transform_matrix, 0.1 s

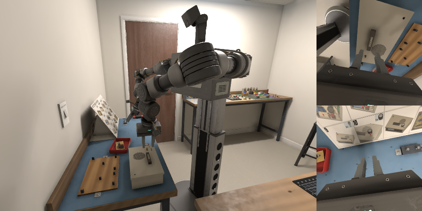R 378 -428 88, 54 -18 -82, -30 -95 1, 20. L 467 86 144, -6 -20 -98, 94 -34 1, 34. Base. Camera 762 637 518, -52 -81 -27, -84 54 0
right matrix: 0.786 -0.304 0.538 0.378 -0.244 -0.953 -0.181 -0.428 0.568 0.011 -0.823 0.088; gripper: 0.020
left matrix: 0.330 0.942 -0.061 0.467 0.921 -0.336 -0.196 0.086 -0.205 0.009 -0.979 0.144; gripper: 0.034
base: 0.000 0.000 0.000

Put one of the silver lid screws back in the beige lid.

right matrix: 0.750 -0.410 0.520 0.358 -0.329 -0.912 -0.245 -0.487 0.574 0.012 -0.818 0.075
left matrix: 0.330 0.942 -0.062 0.468 0.921 -0.336 -0.196 0.086 -0.206 0.008 -0.979 0.144
